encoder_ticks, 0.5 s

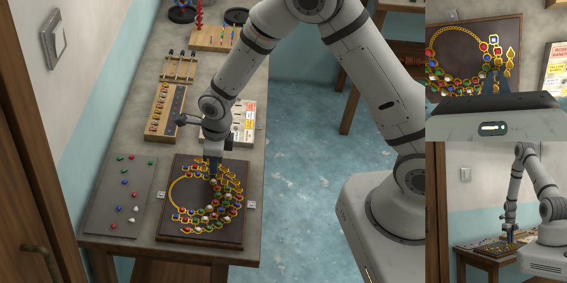R joints 37 39 118 -1 23 -20, 426 -280 49, 0 -1 -100, -27 -96 1, 11. Torso joints 562. Base. Camera 597 565 995, -14 -70 -70, -99 16 3
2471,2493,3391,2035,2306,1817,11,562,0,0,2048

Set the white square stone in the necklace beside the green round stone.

2472,2519,3386,2034,2285,1818,0,562,0,0,2048
